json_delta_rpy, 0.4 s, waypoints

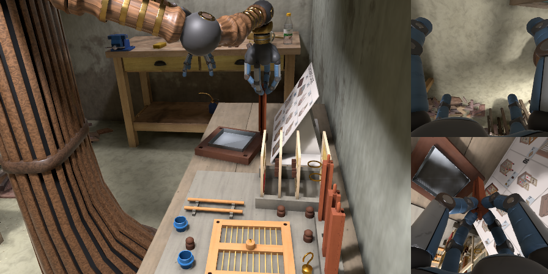R 681 189 225, 1 1 -100, 92 -38 1, 15, tips 0 -16 177, 18 0 178, 0 19 177, -17 1 177. L 365 939 107, 0 0 -100, 67 -74 0, 195, tips 0 110 179, 110 0 179, 0 -110 179, -110 0 179. Camera 584 -1123 673, -9 89 -44, 100 7 -7

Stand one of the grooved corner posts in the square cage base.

{"right": {"position": {"x": -0.6, "y": 0.1, "z": -10.3}, "rotation": {"roll": -0.2, "pitch": 0.2, "yaw": 0.0}, "grip": 0.00, "thumb": {"thumb_x": 0.0, "thumb_y": 29.0, "thumb_z": -20.0}, "index": {"index_x": -42.0, "index_y": -0.6, "index_z": -33.3}, "middle": {"middle_x": 0.0, "middle_y": -42.0, "middle_z": -32.0}, "ring": {"ring_x": 41.0, "ring_y": -1.0, "ring_z": -32.0}}, "left": {"position": {"x": 0.4, "y": 0.3, "z": -0.2}}}
